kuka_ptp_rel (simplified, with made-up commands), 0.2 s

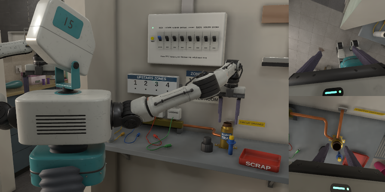R joints 32 118 -35 68 112 -99 -10, 220 -708 133, 0 1 -100, -44 -90 -1, 62. L joints 147 42 -103 112 -41 100 -111, 300 165 225, 0 0 -100, 0 -100 0, 128. Torso joints 212. Base. Camera -955 -214 501, 98 -8 -20, -8 -100 1

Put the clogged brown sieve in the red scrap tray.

R: PTP_REL {A1 1.26, A2 -0.24, A3 -1.85, A4 1.03, A5 -0.18, A6 1.09, A7 0.32}
